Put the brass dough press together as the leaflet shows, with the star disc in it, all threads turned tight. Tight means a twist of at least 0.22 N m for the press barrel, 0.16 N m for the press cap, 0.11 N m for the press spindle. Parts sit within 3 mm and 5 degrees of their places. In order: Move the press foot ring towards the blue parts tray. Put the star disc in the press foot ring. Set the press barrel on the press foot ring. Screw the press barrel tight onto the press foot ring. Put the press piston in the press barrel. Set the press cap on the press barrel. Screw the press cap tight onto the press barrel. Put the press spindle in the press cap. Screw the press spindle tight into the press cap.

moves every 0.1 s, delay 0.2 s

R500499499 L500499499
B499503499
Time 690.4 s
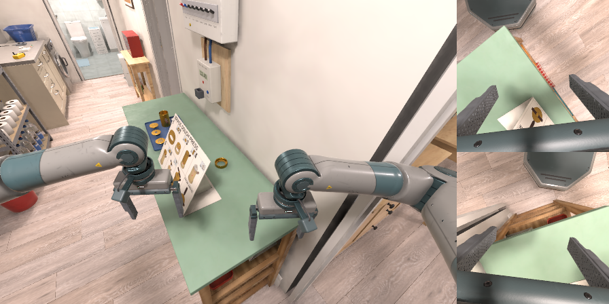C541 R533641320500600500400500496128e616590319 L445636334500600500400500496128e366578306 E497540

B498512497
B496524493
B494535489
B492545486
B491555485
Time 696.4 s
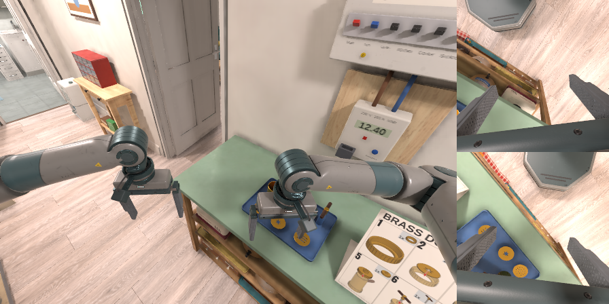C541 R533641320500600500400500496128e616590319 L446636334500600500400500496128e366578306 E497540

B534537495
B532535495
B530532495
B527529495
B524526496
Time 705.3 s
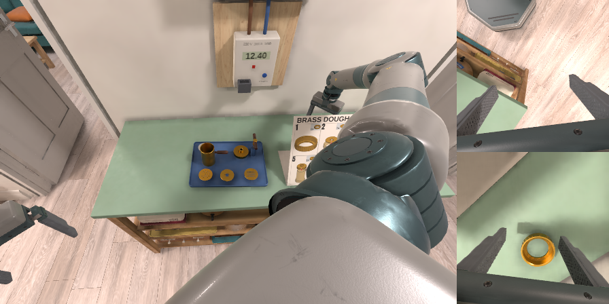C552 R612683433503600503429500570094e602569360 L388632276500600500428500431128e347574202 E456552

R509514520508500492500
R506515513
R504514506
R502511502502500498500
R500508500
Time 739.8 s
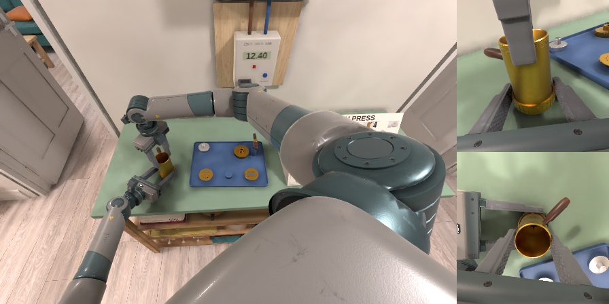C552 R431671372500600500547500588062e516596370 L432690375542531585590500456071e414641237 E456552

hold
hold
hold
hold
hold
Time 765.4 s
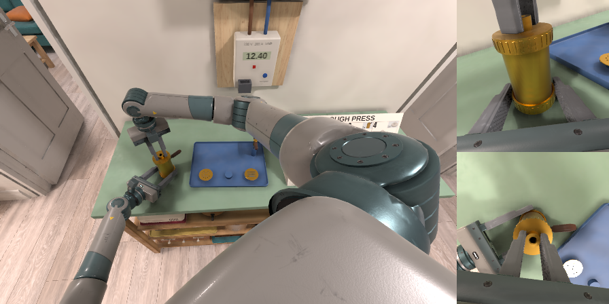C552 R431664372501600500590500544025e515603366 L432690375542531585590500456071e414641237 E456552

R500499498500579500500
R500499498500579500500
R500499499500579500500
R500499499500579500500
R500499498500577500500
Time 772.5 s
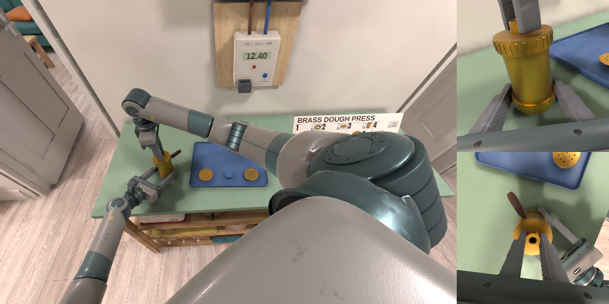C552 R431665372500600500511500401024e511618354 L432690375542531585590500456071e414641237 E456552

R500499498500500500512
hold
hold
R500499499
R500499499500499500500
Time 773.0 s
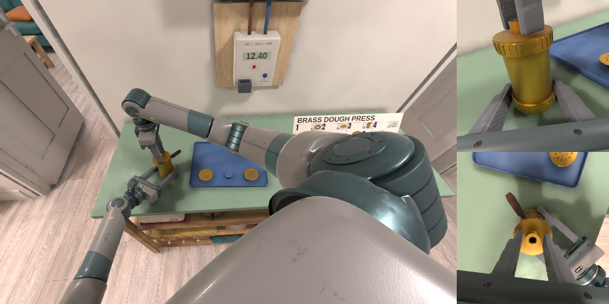C552 R431665372500600500509500400036e511618354 L432690375542531585590500456071e414641237 E456552

R500499499500481500500
R500498499500458500500
R500498499500437500500
R501498499500427500500
R501499499500424500500
R501499499500423500500e504480515
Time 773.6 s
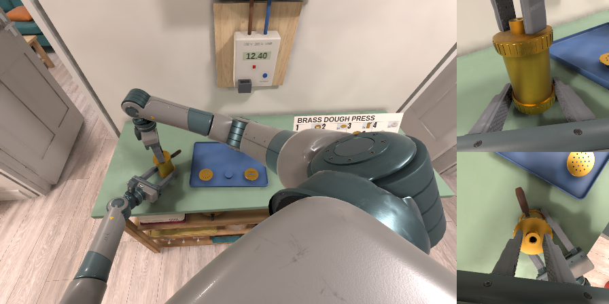C552 R431665372500600500542500409036e512615357 L432690375542531585590500456071e414641237 E456552

R500499499500423500500
R500498499499423500500
R500498499499423500500
R501498499499423500500
R501499499500423501500
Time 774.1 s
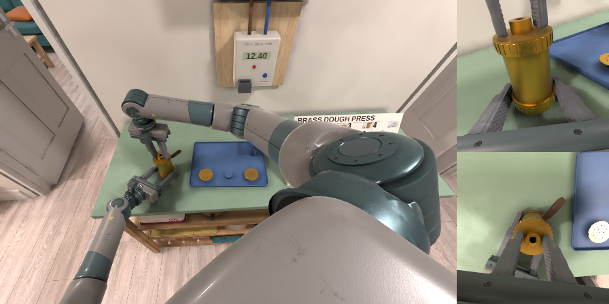C552 R430665372501600500600499493036e514607363 L432690375542531585590500456071e414641237 E456552

R500499499500422501500
R500499498500422500500
R500498499500422500500
R500498498500423500500
R500498498500423500500
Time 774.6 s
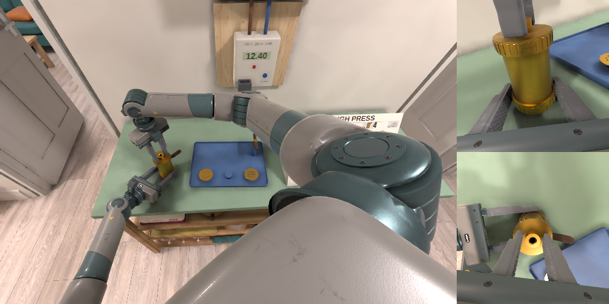C552 R431665372500600500554499584036e516599368 L432690375542531585590500456071e414641237 E456552

R500499499500423500500
R500499499500423500500
R500499499500422500500e497489504
R500498498500422500500
R500498498500422500500
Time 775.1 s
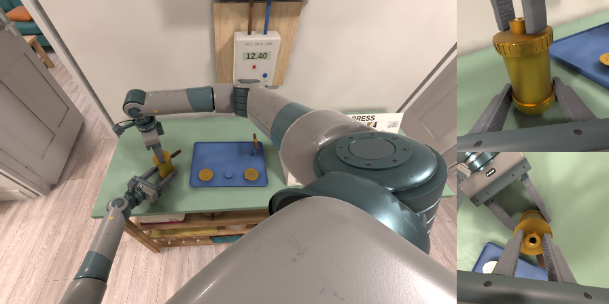C552 R431665372500600501452499588036e516592372 L432690375542531585590500456071e414641237 E456552

R500498499500424500500
R500499499500442499500
R500499499500465499464
hold
hold
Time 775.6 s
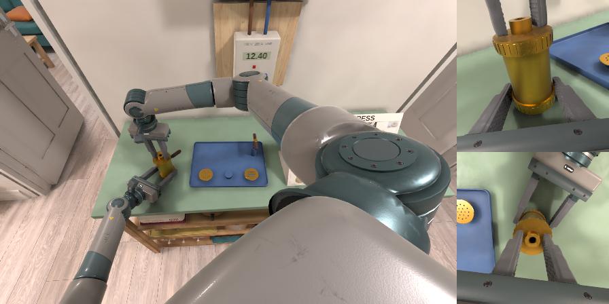C552 R431665372499600500400499504036e516587373 L432690375542531585590500456071e414641237 E456552

R500499498
R500499498500502500500
R500499498500518501500
R500499498500540501500
R500499498500559500500
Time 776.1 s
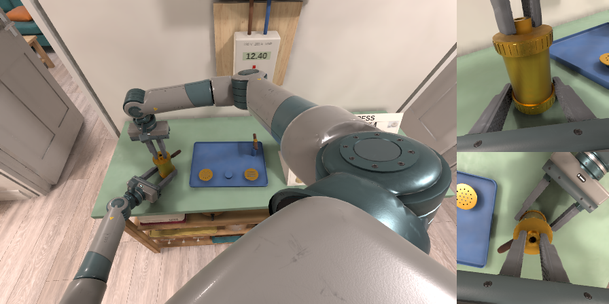C552 R431665372500600500400500491024e515586373 L432690375542531585590500456071e414641237 E456552

R500499498500569500500
R500499498500572500500
R500499498500573501500
R500499498500573500500
R499499499500573500500
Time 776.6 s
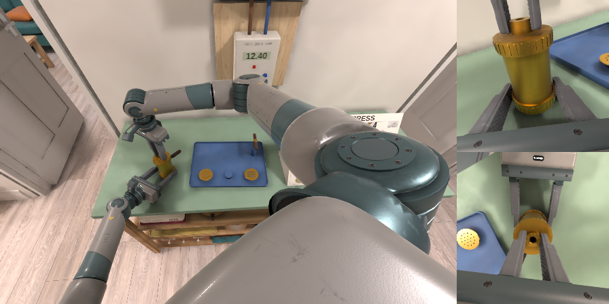C552 R431665372500600500420500560024e516590372 L432690375542531585590500456071e414641237 E456552

R499499499500573500500
R500499499501573500500
R500499499501573500500e498519491
R500499499501573500500
R500499499501573500500
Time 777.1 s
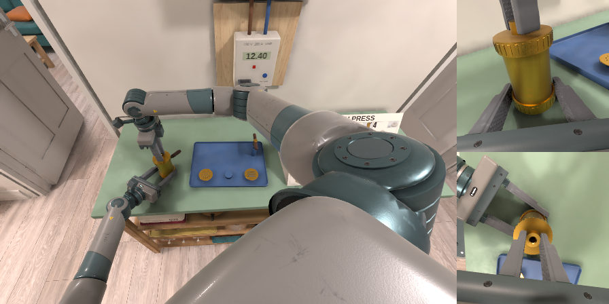C552 R431665372501600500507500600024e515595370 L432690375542531585590500456071e414641237 E456552

R500499499501573500500
R500499499501574500500
R500499499501574500500
R500499499500574500500
R500499499500574500500
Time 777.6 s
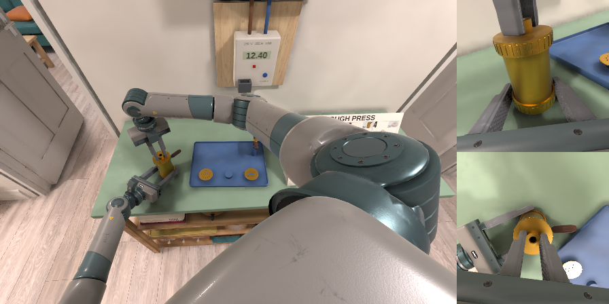C552 R431664371500600500588500547024e515602366 L432689375542531585590500456071e414641237 E456552

R500499499500574500500
R500499498500574499500
R500499498500574499500e490522481
R500499498500572499500
R500500498501555500500
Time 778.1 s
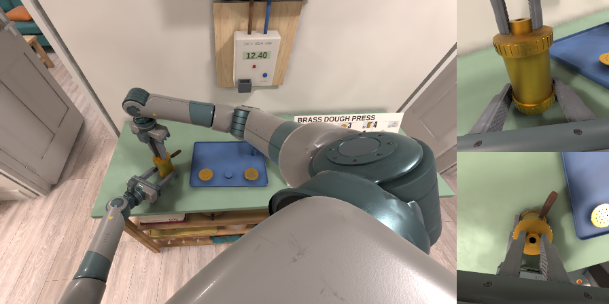C552 R431664372500600499591500459025e514610362 L432689375543531585589500455071e414641237 E456552

R500500498501534500500
hold
hold
hold
hold
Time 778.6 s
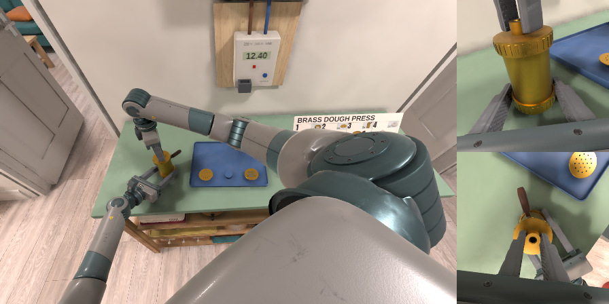C552 R431665372500600500535500406025e512616356 L432690375542531585589500455071e414641238 E456552

R500500499500500500515
hold
hold
hold
R500496499
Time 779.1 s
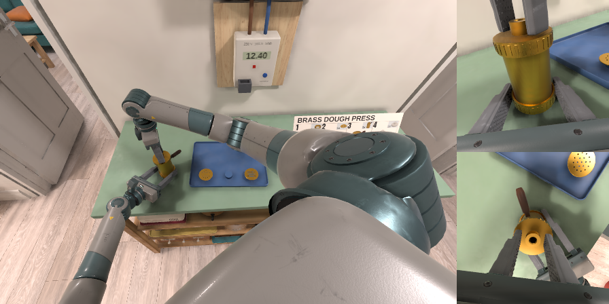C552 R431665372500600500534500406040e512616356 L432690375542531585590500456071e414641237 E456552

R500491499
R506484500500498500500
R521477504500494500500e519484517
R540474509500489500500e538478526
R559477514500482500500e559469534
R571482517500477500508e572465533
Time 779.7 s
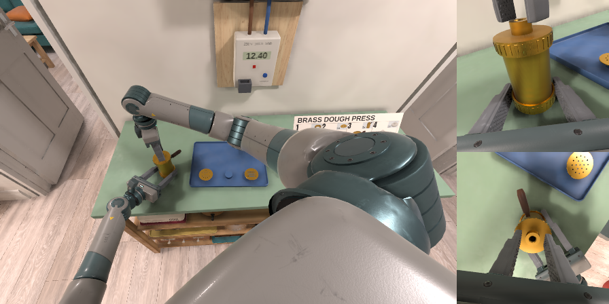C552 R432661372500600500536500407040e514615358 L433690375542531585590500456071e415641237 E456552

R578487518499474499500e580461529
R580491518499473499500e581465520
R580494518499473499500e580469512
R580496518499473500500
R579498518500473500500
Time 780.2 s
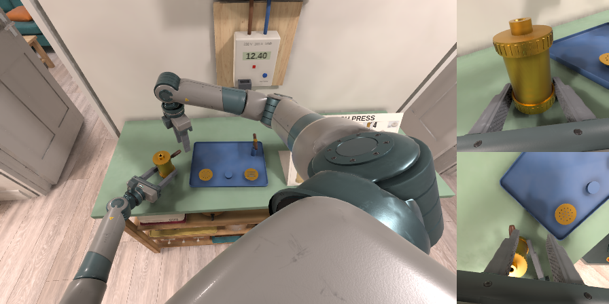C552 R458655379500600501561501421048e541602369 L432690375542531585590500456071e414641237 E456552

R579499518500472500500
R579501518500472499500
R579502519500473499500
R579505519500473499500
R578507518500473500500
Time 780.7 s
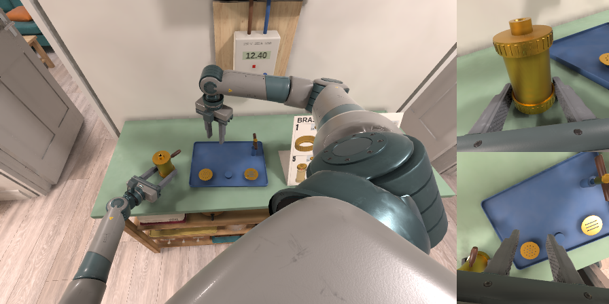C552 R490654386500600500586501450048e573589369 L432689375542531585590500456071e414641237 E456552

R576510517500473500500
R568513516500474500500
R554516513500478500500
R537517508500483500500
R520512504
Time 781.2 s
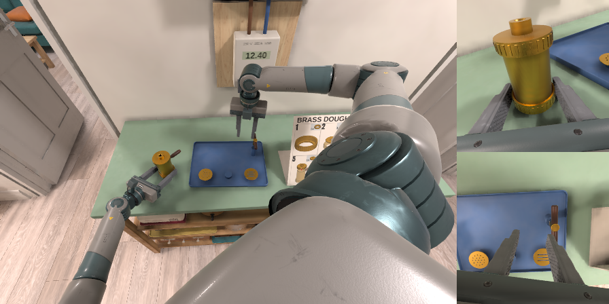C552 R520658394500600500599500485048e597574362 L432689375542531585590500456071e413641237 E456552

hold
hold
hold
hold
R500506496501499500500
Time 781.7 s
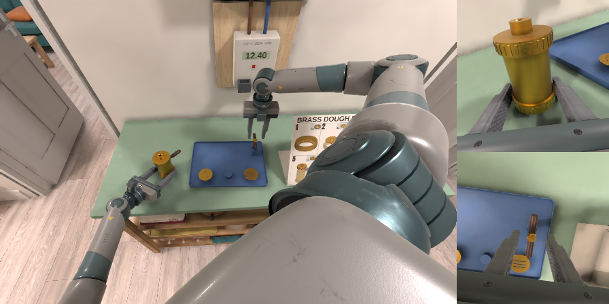C552 R529663396500600500600500499048e602569359 L432690375542531585590500456071e413641237 E456552

R499514494
R498521493
R499522495
R499517497
R500512498
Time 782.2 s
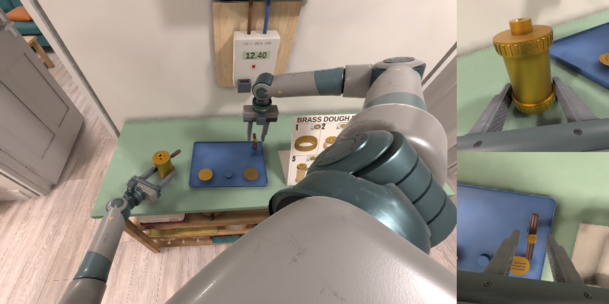C552 R529667395500600500600500500048e602571359 L432689375542531585590500456071e414641237 E456552

R500506498
hold
hold
hold
R500499499500499499460
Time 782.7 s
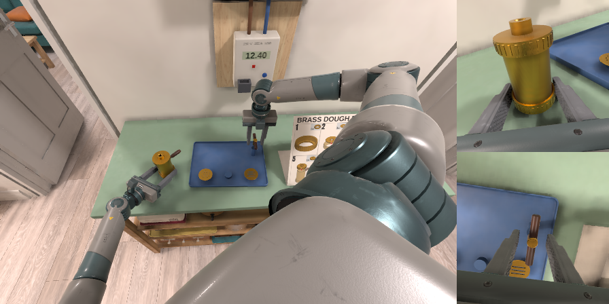C552 R529672395500600500600500500048e601574359 L432689375542531585590500456071e414641237 E456552

R500498499500499499460
R500498499500500500472
hold
hold
hold
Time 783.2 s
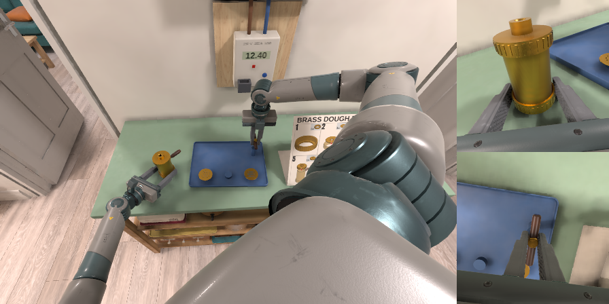C552 R529672395500600500600500501017e600574359 L432689375542531585590500456071e414641237 E456552

R500487498
R500474498
R500457499
R497445498500499499500
R484439495500497500500
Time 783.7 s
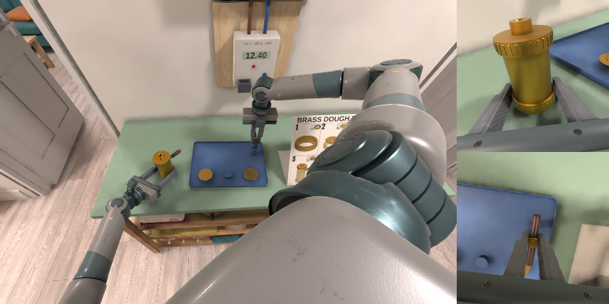C552 R529667395500600501600500500017e601572359 L432689375542531585590500456071e413641237 E456552

R468440490500494500500
R449449486500490500500
R436459483500486499500
R428469481500484499500
R424475480500483500500
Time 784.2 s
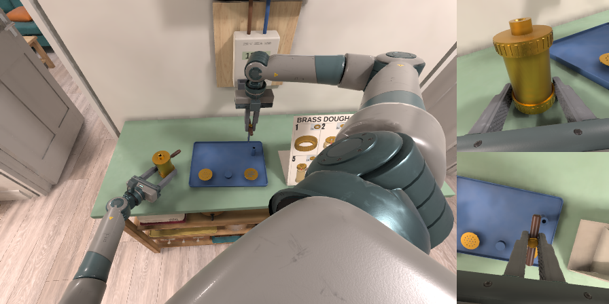C552 R518646393500600501600500508017e599569361 L432689375542531585590500456071e413641237 E456552

R423480479500483500500
R422483479500483500500e424525522
R422486478500483500500e423513521
R421488479500483500500e423500520
R421491479500482501500e423495516
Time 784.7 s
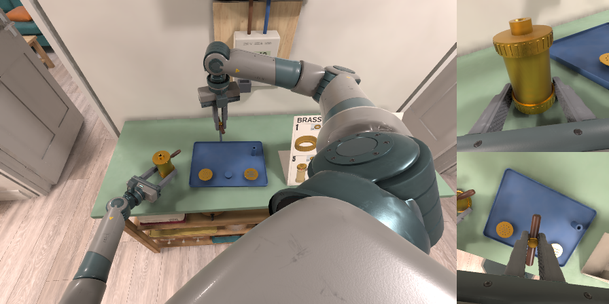C552 R488637385500600500595500531017e574583371 L432690375542531585590500456071e414641237 E456552

R421493479500482501500e423489513
R421495479501483501500e423490508
R421497479501483501500e422492503
R423501479501483501500
R427506480500483501500
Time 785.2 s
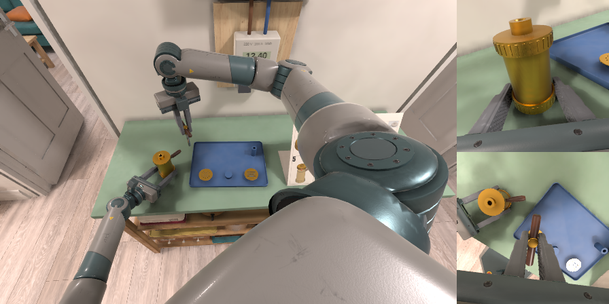C552 R457635378501600500585500553017e544582378 L432690375542531585590500456071e414641237 E456552

R441511483500485501500
R457514487501488501500
R475512492501493501500
hold
hold
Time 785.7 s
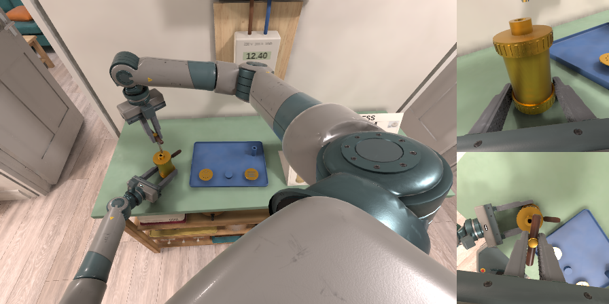C552 R433638372500600500572500569017e518582376 L433690375542531585590500456071e415641237 E456552

hold
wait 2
R501501498
R501504499500500499500
R501509499
R500514499
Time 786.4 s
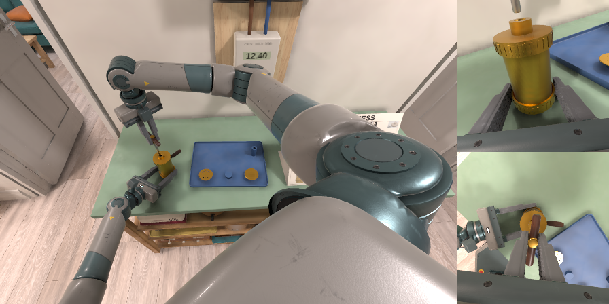C552 R430640371499600501571500570017e515583375 L432690375542531585590500456071e414641237 E456552

R500521498
R500526498
R500528498
R500528498
R500522499
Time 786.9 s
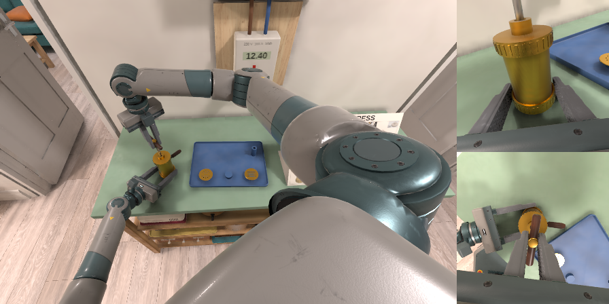C552 R431646371500600500571499570017e515586374 L432690375542531585590500456071e414641237 E456552

R500516498
hold
R500503498500504501500
R500501498500524500500
R500501498500548500500
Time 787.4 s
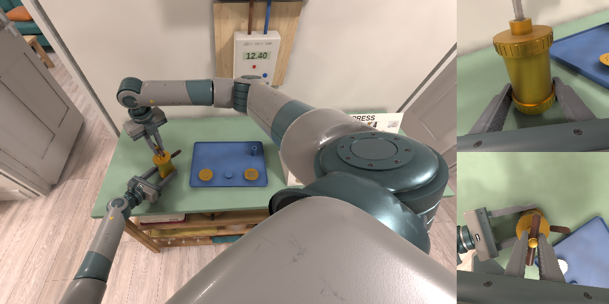C552 R431655371500600501571499570017e516590372 L432690375542531585590500456071e414641237 E456552

R500501498500568500500
R500500498500577500500
R500500498500580500500
R500500499500580500500
R500500499500581500500
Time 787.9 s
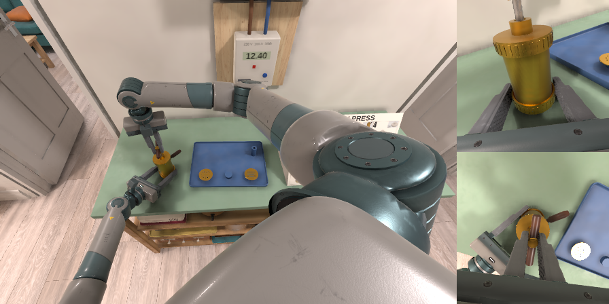C552 R431656372500600500596500527017e515594371 L432690375542531585590500456071e414641237 E456552

R500500499500577500500
R500500499500556500500
R500500499500532500500
hold
hold
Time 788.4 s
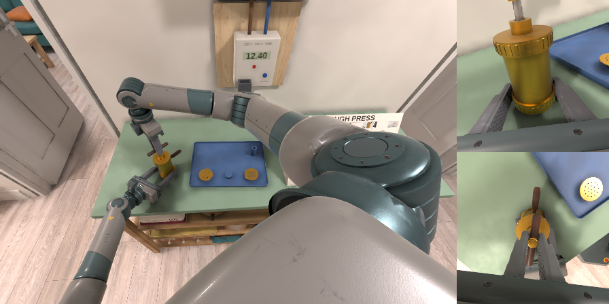C552 R431656372500600500564500423017e514601367 L432690375542531585590500456071e414641237 E456552

hold
hold
R500500498500500500518
hold
hold
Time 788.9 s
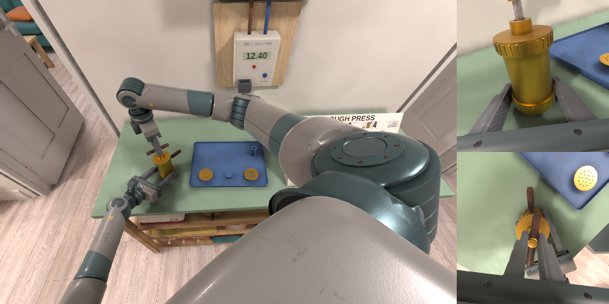C552 R431656372500600500555500416017e514601367 L432690375542531585590500456071e414641238 E456552

hold
R509498504
R524498514
R536498522
R541499525
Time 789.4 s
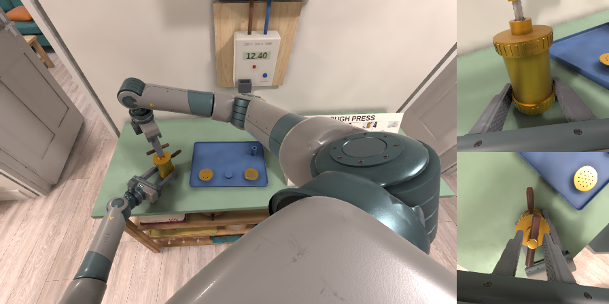C552 R432656372501600500555499416035e515602367 L433690375542531585590500456071e414641237 E456552

R535499518
R525499505
R514498495500500500465
R506498492
hold
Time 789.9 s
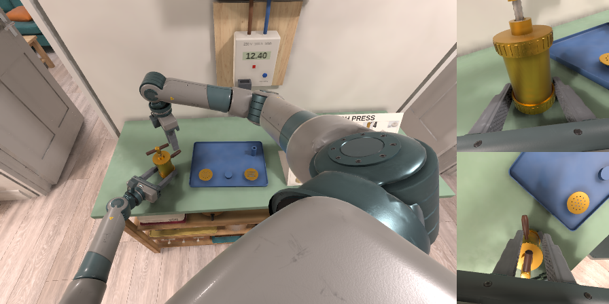C552 R445656379500600500555500416035e528600369 L432690375542531585590500456071e414641237 E456552

hold
R499499492500497500500
R498498479500490500500
R488497464500483500500
R474496451500479500500
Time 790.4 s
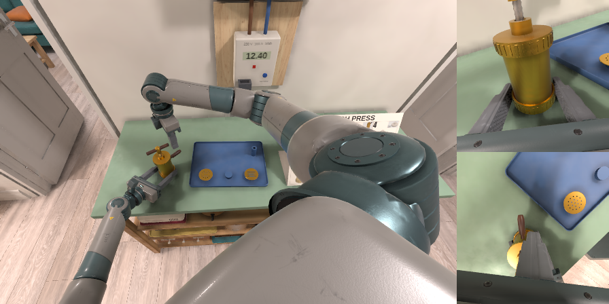C552 R446656377500600500556500417000e529601370 L432690375542531585590500456071e414641237 E456552

R456497455500478500500
R439498472500477500500
R438499501500477500500
R449499531500477500500
R479499549500477501500
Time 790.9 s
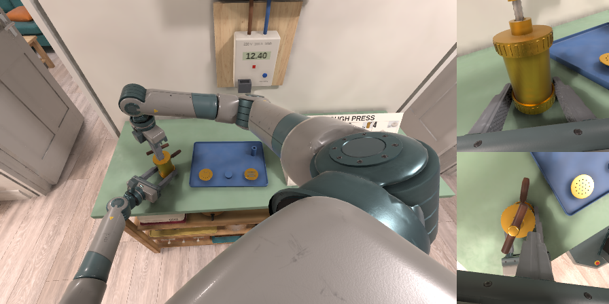C552 R431655363500600500577499436000e518602367 L432690375542531585590500456071e414641238 E456552

R513499554500477501500
R542500538501478501500
R558500509501478501500
R550501475501478501500
R527501449500477500500
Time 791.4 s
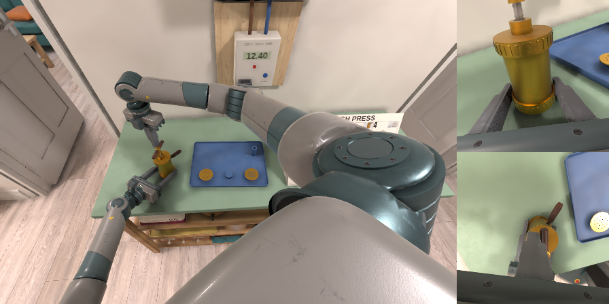C552 R430656379501600499593499464000e512595369 L433690375542531585589500455071e415641237 E456552

R493500444500477500500
R461501456500477499500
R446501486500477499500
R448500521500477499500
R472500544499478500500
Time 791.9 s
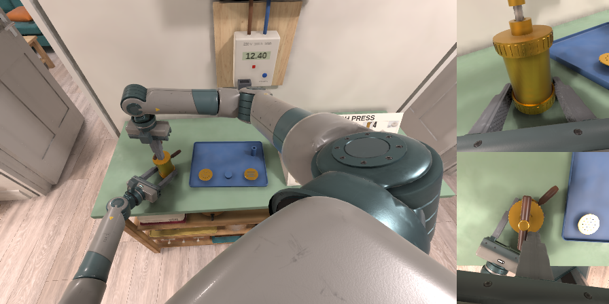C552 R432656364500600500600500494000e519597370 L432690375542531585590499456071e414641237 E456552

R505499556500478501500
R536500542500478501500
R556500516501477501500
R553500482501477501500
R534500453500477500500
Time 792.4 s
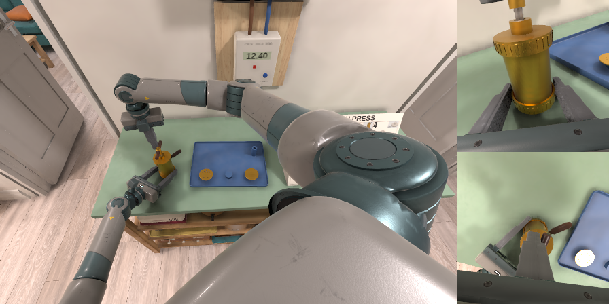C552 R429657379501600499597500525000e511592370 L433690375542531585589500455071e415641237 E456552

R501500444500477500500
R468501451500477499500
R448501478500477499500
R444501512499478499500
R465500540500478500500
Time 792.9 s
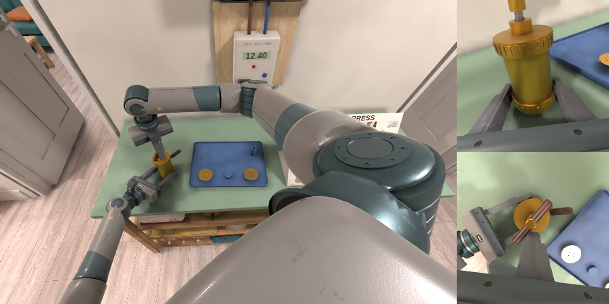C552 R433657364500600500584500555000e520594372 L432690375542531585590500456071e414641237 E456552

R496499555500478501500
R529500547500478501500
R553500524500477501500
R555500491500477501500
R540500459501477500500
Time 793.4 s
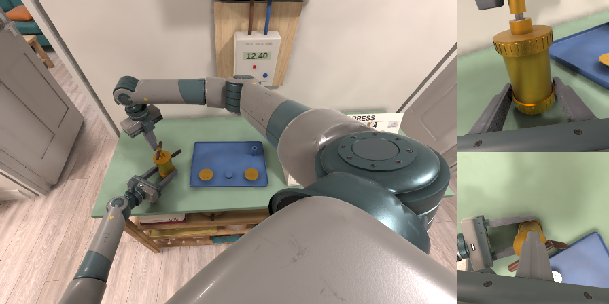C552 R428658379501600499563500578000e510589371 L433690375543531585589500455071e415641237 E456552

R510501444501477500500
R474501447500477499500
R452501470499477499500
R443500503499478499500
R459500533500478500500
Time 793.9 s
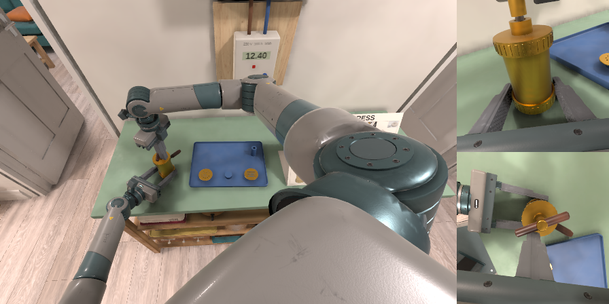C552 R434659365500600501535500594000e521590373 L432690375542531585590500456071e414641237 E456552

R489500552500478500500
R518500550501477501500
R539499533501478501500
R543499511501477501500
R535499495501477501500
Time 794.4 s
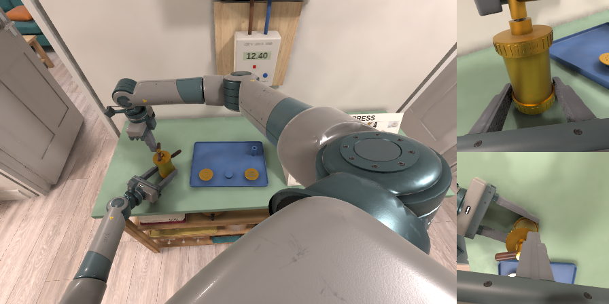C552 R425660376501600500508500600000e510587372 L433690375543531585589500455071e415641238 E456552

R521494490500481500500
R508486493
R499479495
R492477492
R488482485500499500540
